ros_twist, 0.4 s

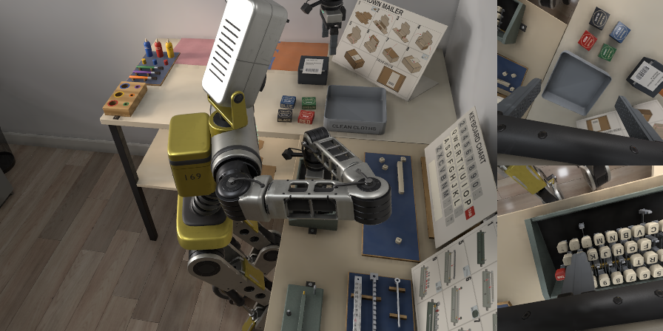R 269 -43 65, 0 0 -100, 27 96 0, 0. L 387 392 316, 0 0 -100, 0 100 0, 110. Base. Camera 73 -932 1051, 1 73 -69, 99 -7 -7

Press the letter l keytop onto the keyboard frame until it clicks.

right_twist: {linear: {x: 0.000, y: 0.000, z: -0.031}, angular: {x: 0.00, y: 0.00, z: 0.00}}
right_gripper: {position: 0.000}
left_twist: {linear: {x: 0.000, y: 0.000, z: 0.000}, angular: {x: 0.00, y: 0.00, z: 0.00}}
left_gripper: {position: 0.110}
cmd_vel: {linear: {x: 0.000, y: 0.000}, angular: {z: 0.000}}
